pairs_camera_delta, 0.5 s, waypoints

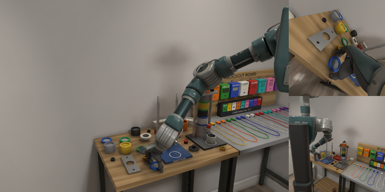R 50 307 985, 16 91 37, -50 -25 83, 72, tips 15 3 125, 24 90 126, 6 91 125, -10 40 66, -21 39 59. Base. Camera 595, -1 -96 -29

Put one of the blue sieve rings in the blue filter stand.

position x=+0 y=+0 z=+0 grip=-10 thumb thumb_x=+0 thumb_y=+5 thumb_z=+0 index index_x=+0 index_y=-4 index_z=+0 middle middle_x=+0 middle_y=-9 middle_z=+0 ring ring_x=+1 ring_y=+0 ring_z=+0 little little_x=+0 little_y=+0 little_z=+0 | base forward=+0 left=+0 turn_left=+0.0
